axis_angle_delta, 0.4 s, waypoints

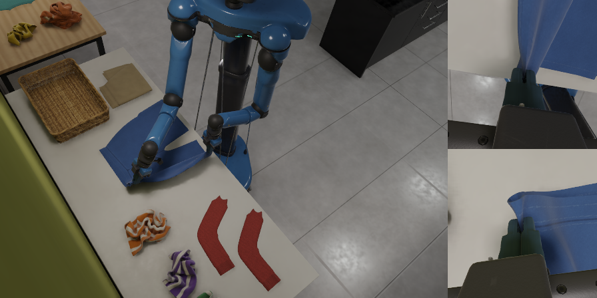R 654 -198 896, 38 -22 -90, -50 -87 0, 5. L 350 63 931, 8 -5 -100, -50 -87 0, 3. Base. Camera 1361 428 2554, -54 -15 -83, -39 92 8

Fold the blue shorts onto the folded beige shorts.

right position: 0.3 0.4 0.0; rotation: -0.49 -0.86 0.14 0.1; gripper: 0.6
left gripper: 0.3
base: -0.1 -0.3 0.0
